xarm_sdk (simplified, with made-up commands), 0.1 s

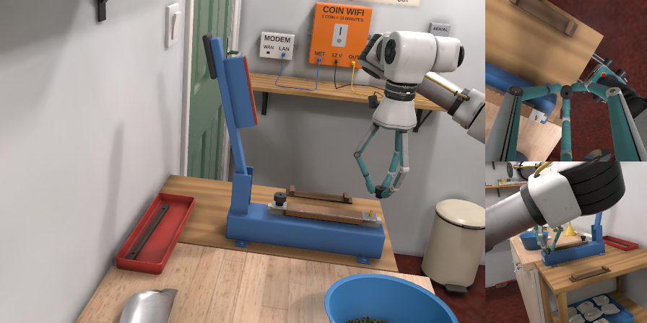R 400 51 93, 0 0 -100, -99 -12 0, 19, tips 0 -16 199, 14 8 199, -14 8 199. Camera 439 1080 545, 23 -89 -39, -96 -28 8
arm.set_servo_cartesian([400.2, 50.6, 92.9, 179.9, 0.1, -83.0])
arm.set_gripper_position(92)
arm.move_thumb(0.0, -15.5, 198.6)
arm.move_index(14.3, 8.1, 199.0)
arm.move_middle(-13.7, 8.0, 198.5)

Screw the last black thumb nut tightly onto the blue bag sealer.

arm.set_servo_cartesian([404.1, 73.7, 105.1, 179.9, 0.2, -50.0])
arm.set_gripper_position(22)
arm.move_thumb(0.0, -9.1, 196.7)
arm.move_index(2.3, 1.1, 194.3)
arm.move_middle(-2.7, 3.0, 194.6)
